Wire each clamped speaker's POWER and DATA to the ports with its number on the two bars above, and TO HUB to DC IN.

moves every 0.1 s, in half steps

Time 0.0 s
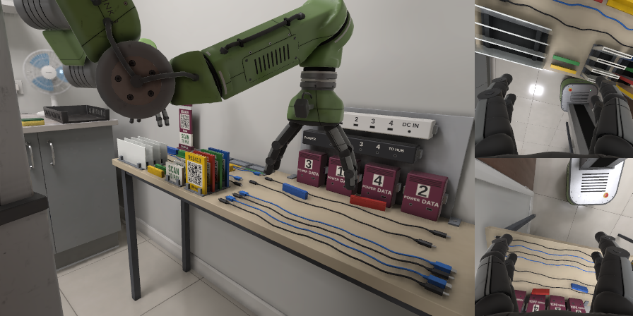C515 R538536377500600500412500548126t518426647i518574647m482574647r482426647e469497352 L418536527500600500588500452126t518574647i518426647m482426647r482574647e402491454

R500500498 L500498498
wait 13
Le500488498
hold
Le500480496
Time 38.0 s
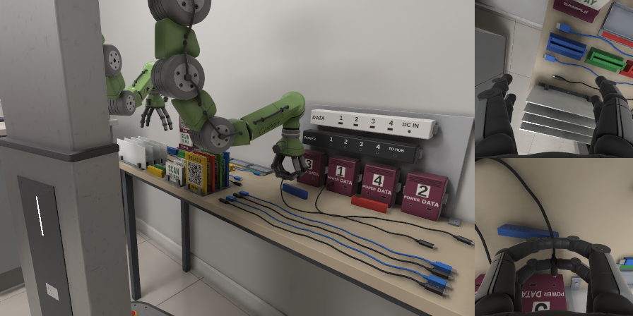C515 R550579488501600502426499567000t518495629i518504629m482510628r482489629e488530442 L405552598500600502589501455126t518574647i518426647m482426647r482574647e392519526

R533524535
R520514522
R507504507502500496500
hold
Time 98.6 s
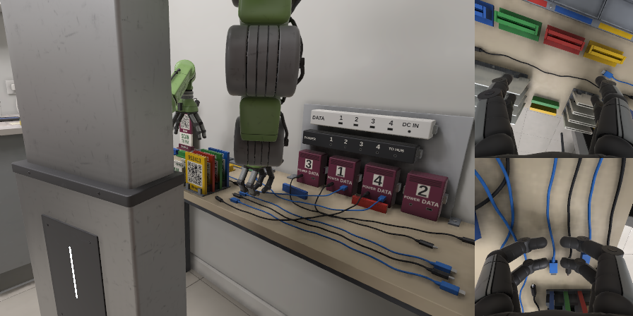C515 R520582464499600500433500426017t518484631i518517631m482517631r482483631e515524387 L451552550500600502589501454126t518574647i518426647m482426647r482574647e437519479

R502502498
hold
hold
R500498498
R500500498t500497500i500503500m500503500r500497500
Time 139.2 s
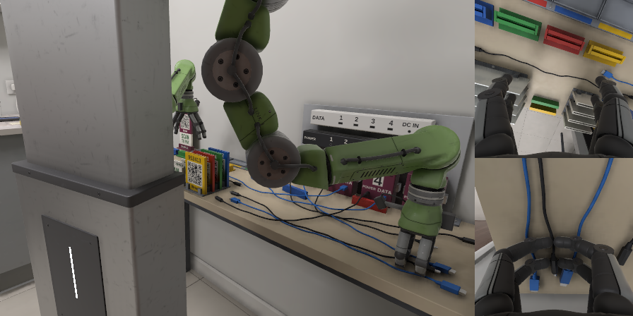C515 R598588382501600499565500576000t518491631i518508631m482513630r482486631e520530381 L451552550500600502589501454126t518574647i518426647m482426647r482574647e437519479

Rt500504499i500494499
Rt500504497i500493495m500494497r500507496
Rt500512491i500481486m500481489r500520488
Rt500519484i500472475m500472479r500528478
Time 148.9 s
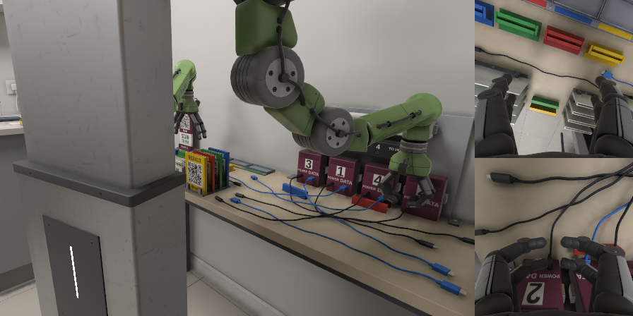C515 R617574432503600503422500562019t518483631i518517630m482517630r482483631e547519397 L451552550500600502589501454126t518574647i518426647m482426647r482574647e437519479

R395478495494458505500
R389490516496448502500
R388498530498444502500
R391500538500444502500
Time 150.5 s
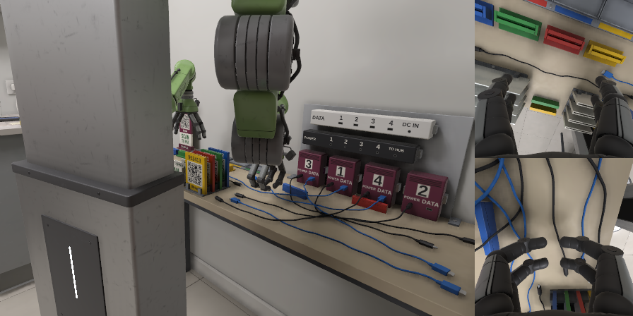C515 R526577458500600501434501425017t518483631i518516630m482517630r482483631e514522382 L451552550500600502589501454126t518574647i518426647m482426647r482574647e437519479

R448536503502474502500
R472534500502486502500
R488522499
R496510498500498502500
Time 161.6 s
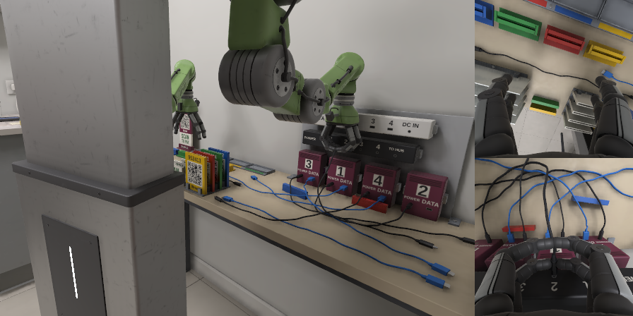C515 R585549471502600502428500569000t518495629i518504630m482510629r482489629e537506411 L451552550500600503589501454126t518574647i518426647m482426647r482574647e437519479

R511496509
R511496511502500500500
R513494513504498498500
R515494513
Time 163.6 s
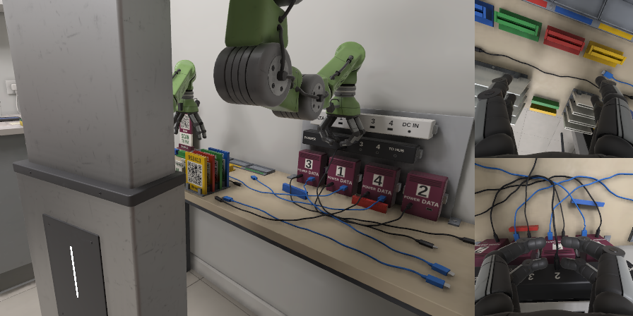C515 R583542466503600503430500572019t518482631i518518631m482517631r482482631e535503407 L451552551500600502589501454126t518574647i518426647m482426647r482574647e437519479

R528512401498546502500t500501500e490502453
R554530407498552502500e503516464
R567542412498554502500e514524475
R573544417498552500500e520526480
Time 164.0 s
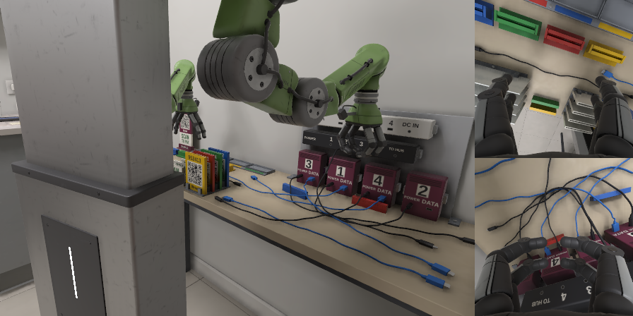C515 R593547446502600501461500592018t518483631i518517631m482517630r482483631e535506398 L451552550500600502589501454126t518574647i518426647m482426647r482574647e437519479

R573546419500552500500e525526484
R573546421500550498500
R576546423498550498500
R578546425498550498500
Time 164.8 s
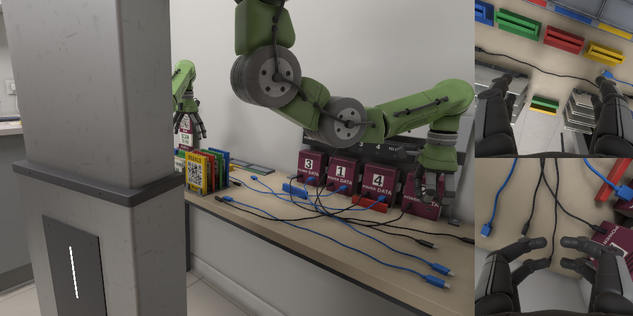C515 R627568415501600499534500594017t518483631i518517631m482517630r482483631e553514393 L451552550500600502589501454126t518574647i518426647m482426647r482574647e437519479

R575554457500542498500
R560554469500534498500
R536548481500522496500
R517536492500510496500
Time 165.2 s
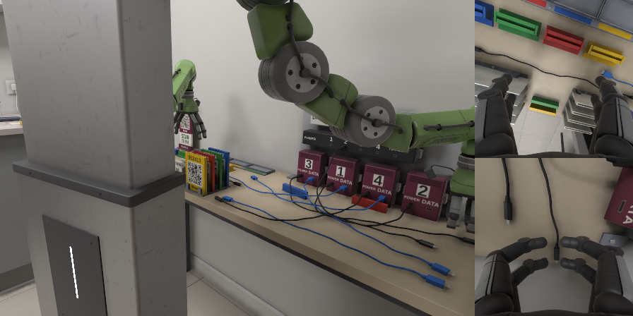C515 R641580408501600499557501582017t518483631i518517631m482517630r482483631e564513392 L451552550500600503589501454126t518574647i518426647m482426647r482574647e437519479

R506520497
R500508500
hold
hold
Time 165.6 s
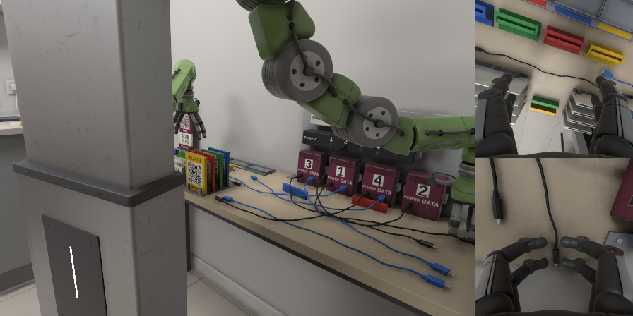C515 R642583408502600499558500581017t518483631i518517631m482517630r482483631e565513392 L451552550500600502589501454126t518574647i518426647m482426647r482574647e437519479

hold
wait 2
R496496500
hold
hold
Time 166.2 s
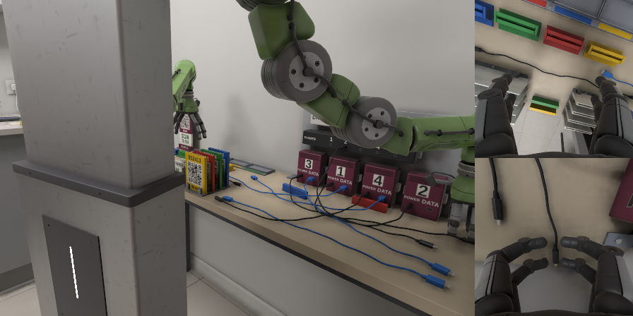C515 R641583408502600499558500581017t518483631i518517631m482517630r482483631e565513392 L451552550500600502589501454126t518574647i518426647m482426647r482574647e437519479

hold
R498508502t500497500i500502500m500502500r500497500
R498516504
R498518502t500498500i500502500r500498500
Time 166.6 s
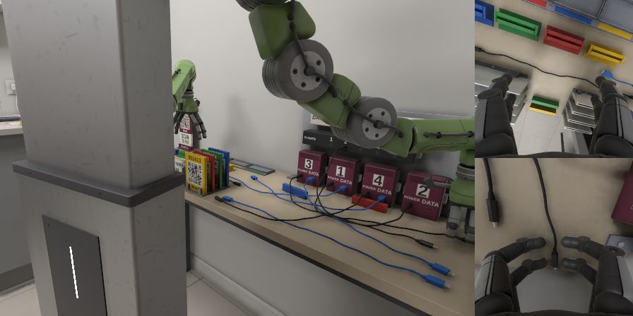C515 R641585408502600499558500581021t518481631i518518631m482518630r482482631e565513393 L451552550500600502589501454126t518574647i518426647m482426647r482574647e437519479

R498516500
R498514498
R498510498
hold
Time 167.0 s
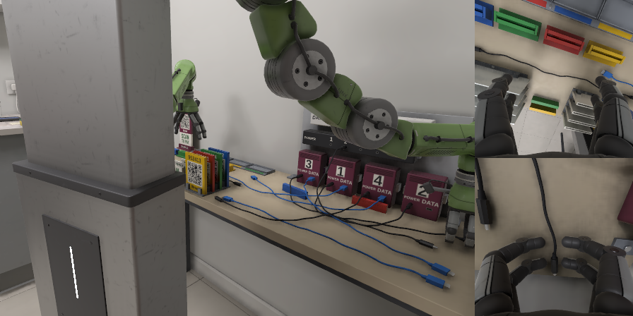C515 R641588409502600499558500581022t518481631i518519631m482519631r482481631e566514393 L451552550500600502589501454126t518574647i518426647m482426647r482574647e437519479

hold
R496500500
hold
Ri500501500
R498500498
Rt500504500i500498500m500497500r500503500
Rt500505500i500496500m500495500r500505500
Rr500505500
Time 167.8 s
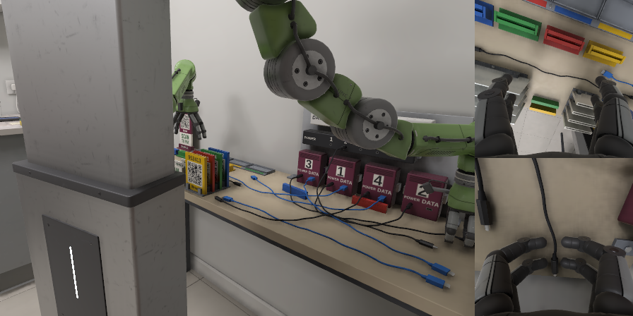C515 R641588409502600499558500581019t518483630i518518630m482518631r482482631e565514393 L451552550500600502589501454126t518574647i518426647m482426647r482574647e437519479

Rt500503501i500496501m500495500r500505500
Rt500502501i500496501m500495500r500505500
Rt500502500i500495500m500495500r500505500
Rt500503500i500495500m500500499r500500499
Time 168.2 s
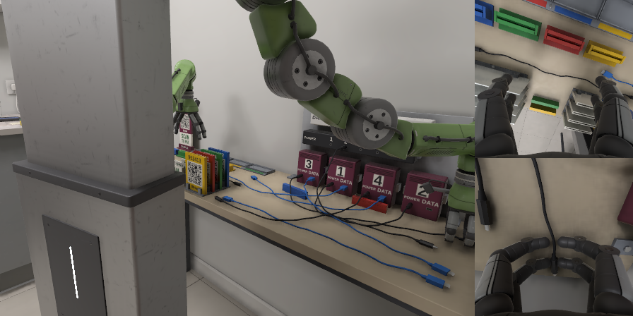C515 R641588409502600499558500581009t518487631i518512631m482512631r482488631e565514393 L451552550500600502589501454126t518574647i518426647m482426647r482574647e437519479

Rt500504500i500495500m500501499r500500499
Rt500504500i500495500
Rt500504500i500495500
Rt500504500i500495500
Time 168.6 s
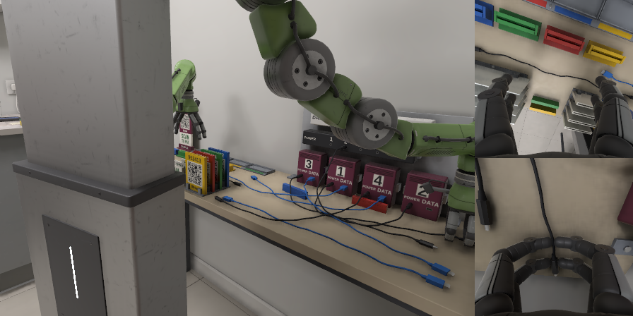C515 R641588409502600499558500581001t518491631i518508631m482514631r482487631e565514393 L451552550500600502589501454126t518574647i518426647m482426647r482574647e437519479

Rt500504500i500495500
Rt500500499i500498499m500499500r500501499
Rt500508494i500486491m500486493r500514493
Rt500516487i500476480m500475483r500525483
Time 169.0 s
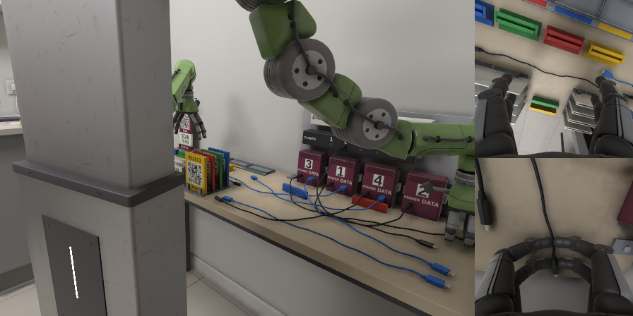C515 R641588409502600499558500581000t518492630i518507631m482512630r482488630e566514393 L451552550500600502589501454126t518574647i518426647m482426647r482574647e437519479

R498500498500498500500t500521483i500470472m500470475r500530475
Rt500518485i500473475m500471476r500529476
Rt500518486i500473476m500472477r500529477
Rm500472478
hold
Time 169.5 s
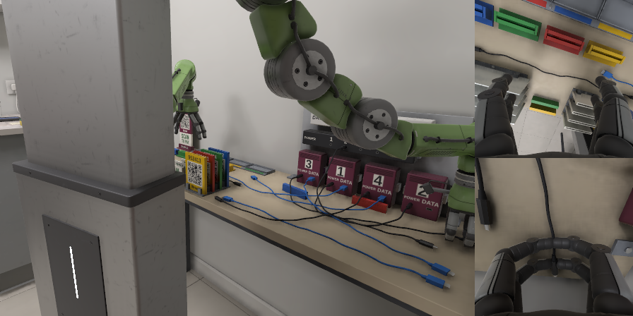C515 R641588408502600499557500582000t518495629i518505629m482511629r482490629e565514393 L451552550500600502589501454126t518574647i518426647m482426647r482574647e437519479

hold
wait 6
R496470500
R488442505500496500500
R463428515500484500500
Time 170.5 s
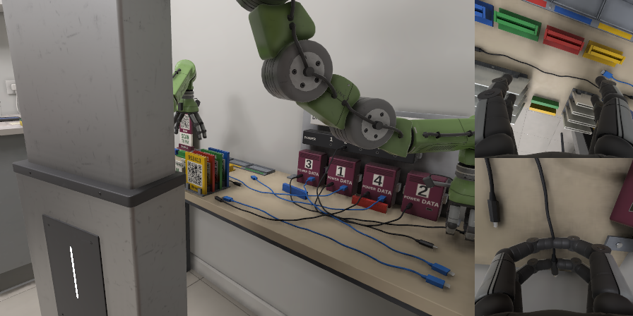C515 R641582409502600499556500583000t518495629i518505629m482511629r482490629e564514392 L451552550500600502589501454126t518574647i518426647m482426647r482574647e437519479

R436428528500470500500
R421432539500462500500
R413440544500460502500
R412448548500460502500
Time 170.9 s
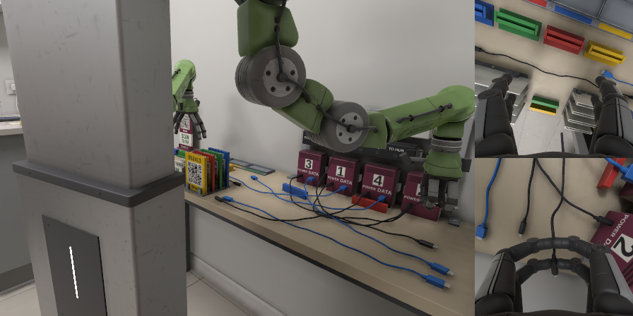C515 R625568416503600500534499594000t518495629i518505629m482511629r482490629e551516393 L451552550500600502589501454126t518574647i518426647m482426647r482574647e437519479

R412452552500460502500
R412454554498460502500
R413456556498458502500
R413456558500458502500
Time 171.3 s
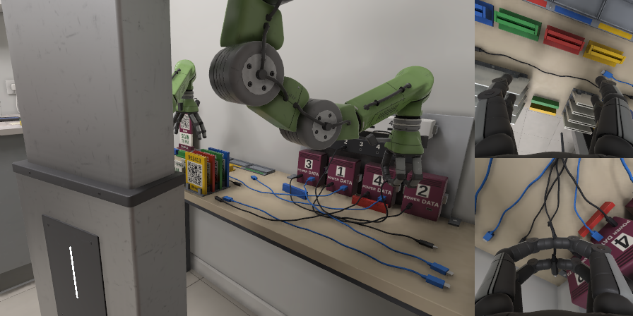C515 R607558428503600500505500600000t518495629i518505629m482511629r482490629e538515394 L451552550500600502589501454126t518574647i518426647m482426647r482574647e437519479

R413458558500458502500
R413458560500458504500e464474503
R415460560500458504500e468468505 Le500498500
R417464561500458502500
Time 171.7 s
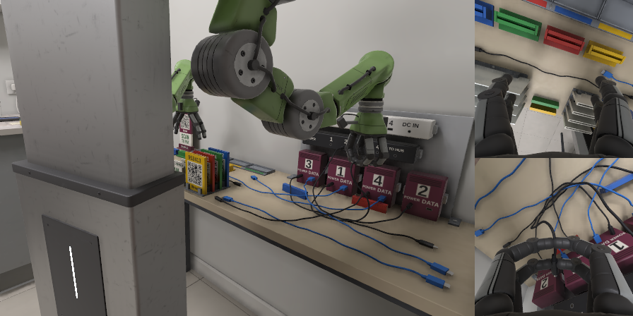C515 R589550441502600500475500597000t518495629i518505629m482511629r482490629e530510394 L451552550500600502589501454126t518574647i518426647m482426647r482574647e437519479

R415468566500458502500
R418470571500456502500
R424476575500454502500
R441486583498454500500
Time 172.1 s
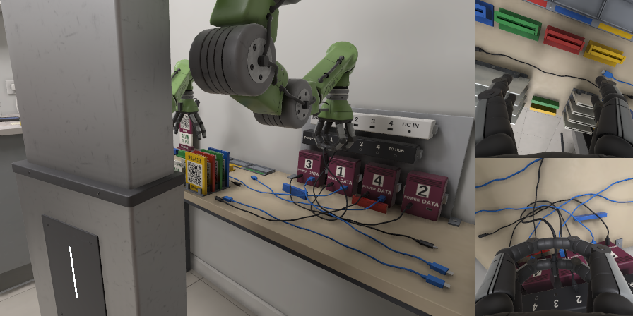C515 R573544454502600501449501586000t518495629i518505629m482511629r482490629e526506397 L451552550500600502589501454126t518574647i518426647m482426647r482574647e437519479

R462496592498458496500
R497512583493476493500
R526524566491494491500
R536526545493502493500
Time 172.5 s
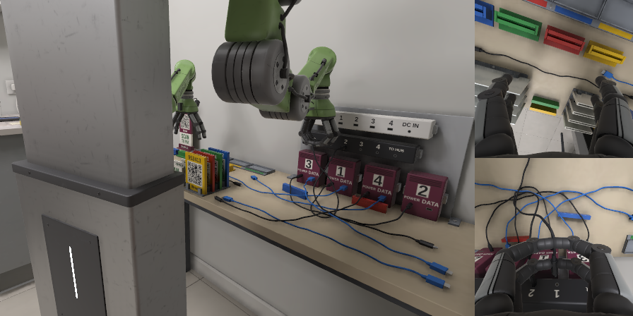C515 R569546473507600495430508571000t518495629i518505629m482511629r482490629e530504411 L451552550500600502589501454126t518574647i518426647m482426647r482574647e437519479

R529520528
R515508511502502498500
R506500499
hold
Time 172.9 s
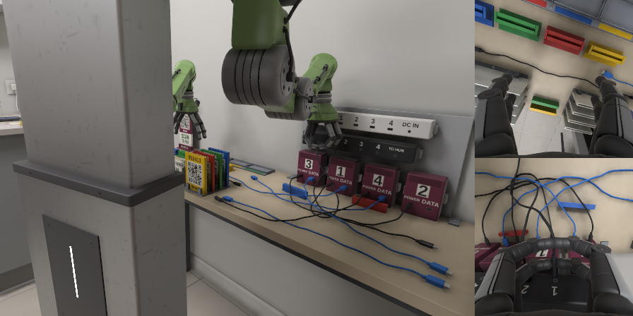C515 R573548478508599494431510572000t518495629i518505629m482511629r482490629e532505415 L451552550500600502589501454126t518574647i518426647m482426647r482574647e437519479

hold
hold
hold
R502500498
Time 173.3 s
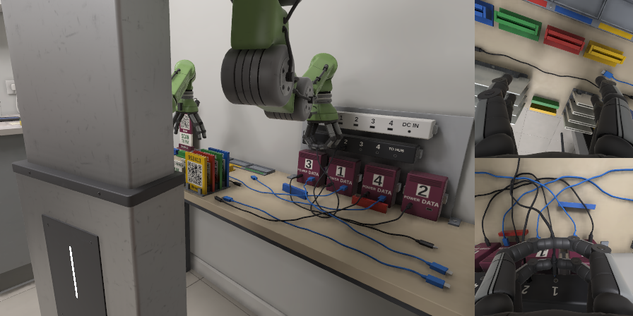C515 R573548478509599494431510572000t518495629i518505629m482511629r482490629e532505415 L451552550500600502589501454126t518574647i518426647m482426647r482574647e437519479

hold
hold
hold
R504496502
R508494505
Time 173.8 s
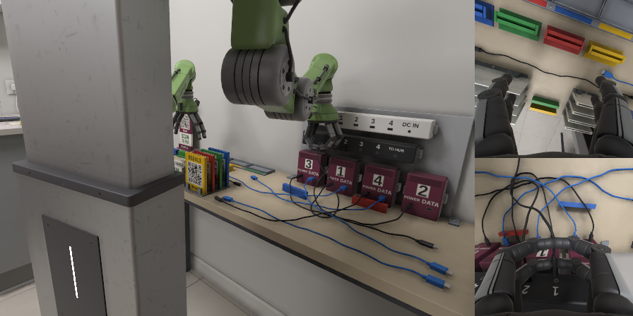C515 R574548478509599494432510572000t518495629i518505629m482511629r482490629e533505415 L451552550500600502589501454126t518574647i518426647m482426647r482574647e437519479

R508498505
R506502503
R506502503
R506502503
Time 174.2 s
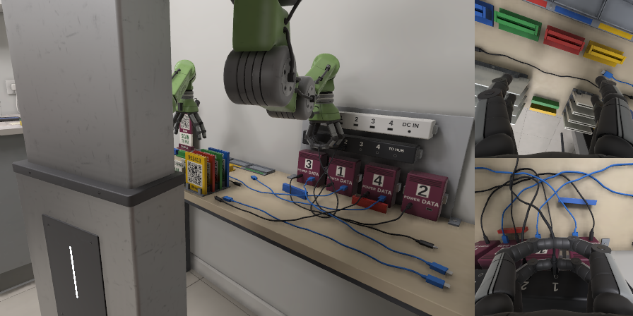C515 R575548479508599494431510572000t518495629i518505629m482511629r482490629e534504417 L451552550500600502589501454126t518574647i518426647m482426647r482574647e437519479

R506500503
R506498503502500498500
R508496505
R511496507502500498500
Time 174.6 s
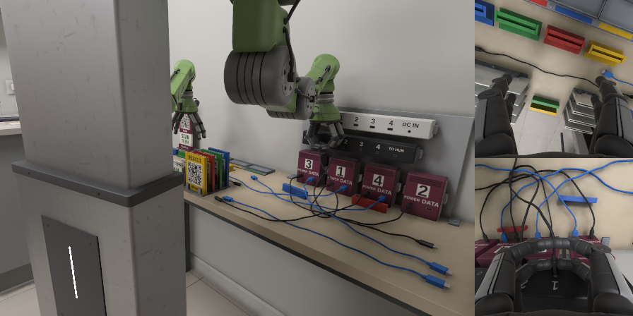C515 R576549480509599495432510572000t518495629i518505629m482511629r482490629e534504418 L451552550500600502589501454126t518574647i518426647m482426647r482574647e437519479

R513496509
R515494511502500498500
R515496511
R515494509
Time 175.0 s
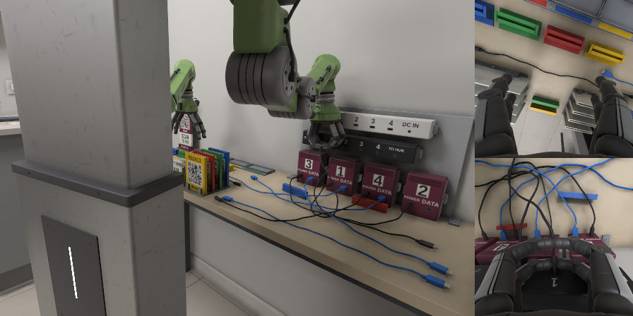C515 R577549481510599495432510572000t518495629i518505629m482511629r482490629e535504419 L451552550500600503589501454126t518574647i518426647m482426647r482574647e437519479

hold
R515494511
hold
hold
